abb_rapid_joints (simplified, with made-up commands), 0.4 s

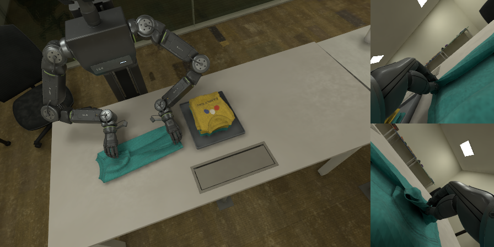R joints 17 36 -66 116 -42 -76 74, 466 -128 46, 55 -21 -81, 83 4 56, 0, tips 12 34 104, 18 44 105, 4 41 106, -10 38 102, -23 40 92. L joints 44 47 -99 111 -37 -77 112, 488 175 27, 61 5 -79, -79 -7 -61, 0, tips 13 -35 105, 19 -45 106, 3 -42 106, -11 -38 103, -23 -40 92. Torso joints 708. Base. Camera 1035 148 997, -54 10 -83, 31 94 -10
T_ROB_R: MoveAbsJ [17.0,36.0,-65.7,115.9,-41.8,-76.3,74.4], v10, fine, tool0;
T_ROB_R: g_MoveTo 0.0;
T_ROB_R: Set_thumb [12.3,33.6,104.2];
T_ROB_R: Set_index [18.2,43.5,105.5];
T_ROB_R: Set_middle [3.7,41.5,106.3];
T_ROB_R: Set_ring [-10.3,38.0,102.2];
T_ROB_R: Set_little [-22.8,40.0,91.7];
T_ROB_L: MoveAbsJ [44.0,47.4,-98.7,111.0,-37.3,-77.0,112.3], v10, fine, tool0;
T_ROB_L: g_MoveTo 0.0;
T_ROB_L: Set_thumb [13.2,-35.1,104.7];
T_ROB_L: Set_index [18.7,-44.8,106.3];
T_ROB_L: Set_middle [3.2,-41.9,105.9];
T_ROB_L: Set_ring [-10.5,-38.3,102.6];
T_ROB_L: Set_little [-22.9,-40.1,92.0];
Set_torso [707.7];
Set_base [0.0,0.0,0.0];

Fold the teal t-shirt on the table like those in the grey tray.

T_ROB_R: MoveAbsJ [13.4,34.7,-63.7,113.3,-45.1,-73.5,75.4], v50, fine, tool0;
T_ROB_R: Set_thumb [17.7,67.9,83.7];
T_ROB_R: Set_index [15.7,24.1,95.1];
T_ROB_R: Set_middle [4.3,28.7,98.5];
T_ROB_R: Set_ring [-10.3,37.6,102.1];
T_ROB_R: Set_little [-22.7,40.0,91.8];
T_ROB_L: MoveAbsJ [40.9,47.1,-95.8,110.0,-38.9,-75.9,111.5], v40, fine, tool0;
T_ROB_L: Set_thumb [17.6,-70.5,83.1];
T_ROB_L: Set_index [14.9,-20.6,94.2];
T_ROB_L: Set_middle [4.4,-30.3,99.3];
T_ROB_L: Set_ring [-10.5,-38.2,102.6];
T_ROB_L: Set_little [-23.6,-40.3,91.9];
Set_base [-0.1,0.2,0.0];
